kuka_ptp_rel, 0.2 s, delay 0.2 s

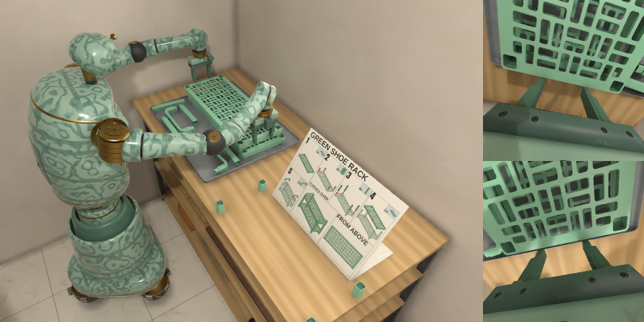R joints 93 26 -61 54 113 -129 -20, 673 -269 876, 0 -1 -100, 100 0 0, 70. L joints 101 29 -77 51 120 -119 -28, 678 287 882, 0 0 -100, -100 0 0, 70. Torso joints 199. Base. Camera -11 -1215 1825, 38 63 -68, 85 -53 -1

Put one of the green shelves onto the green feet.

R: PTP_REL {A1 -0.27, A2 -0.08, A3 0.03, A4 -0.17, A5 -0.45, A6 0.46, A7 -0.40}
L: PTP_REL {A1 -0.67, A2 -0.22, A3 0.06, A4 -0.28, A5 -0.82, A6 0.88, A7 -0.57}
